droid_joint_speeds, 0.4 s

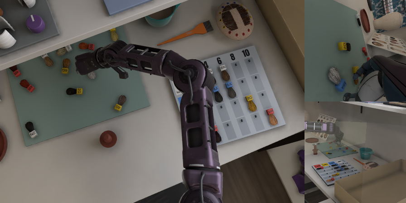R joints 86 36 -113 73 -54 23 95, 624 -114 48, 49 -3 -87, 6 100 0, 19, tips 13 17 104, 13 61 105, 5 37 62, -8 34 56, -18 33 50. Torso joints 600. Base. Camera 177 -104 1130, 20 -12 -97, -52 -85 0

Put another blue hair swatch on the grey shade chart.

[-0.09, -0.02, 0.01, -0.05, -0.01, -0.07, -0.05, 0.76, 0.000, 0.000, 0.000, 0.000, 0.000, 0.000, 0.000, 0.000, 0.000, 0.000, 0.000, 0.000, 0.000, 0.000, 0.000, 0.000, 0.000, 0.000, 0.000]
